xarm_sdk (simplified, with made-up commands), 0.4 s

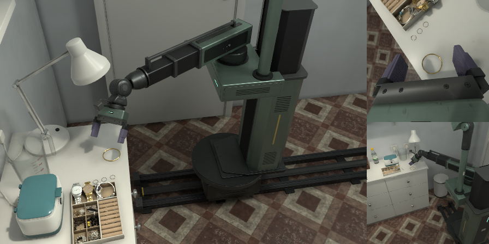R 631 446 100, 34 66 -67, 89 -46 0, 94. Base. Camera 537 1439 1016, -14 -74 -66, -99 17 1
arm.set_servo_cartesian([630.8, 445.7, 100.1, 179.9, -47.9, 62.6])
arm.set_gripper_position(850)
base.move(0.0, 0.0, 0.0)

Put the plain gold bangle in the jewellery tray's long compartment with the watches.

arm.set_servo_cartesian([630.9, 445.9, 56.0, 179.9, -47.2, 62.6])
base.move(-0.3, 0.0, 0.0)
